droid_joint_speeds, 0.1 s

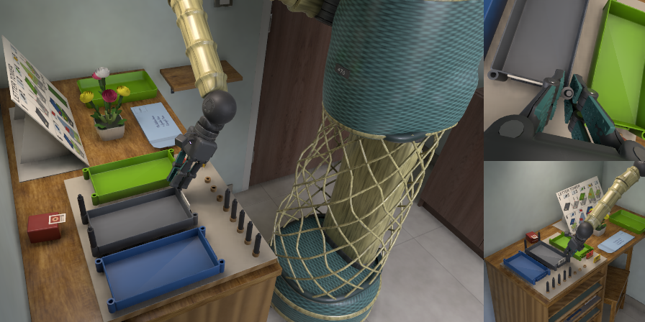R joints 109 20 54 110 65 59 105, 750 19 83, 47 -3 -88, -8 -100 -1, 13. Torso joints 774. Base. Camera 1110 804 838, -46 -64 -62, -85 52 8

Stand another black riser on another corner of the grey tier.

[0.00, 0.00, 0.00, 0.00, 0.00, 0.00, 0.00, 0.76, 0.000, 0.000, 0.000, 0.00]
